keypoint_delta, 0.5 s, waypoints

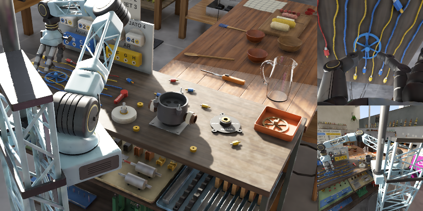R -469 1087 1977, 1 100 -2, -38 -1 -93, 35, tips 0 -30 175, 30 124 157, 0 28 178, -30 124 157. Base. Camera 2010, 2 56 83, 100 -4 0

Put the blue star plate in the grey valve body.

R492523511498500500502501508t500500500i500500500m500500500r500499501 B500500500
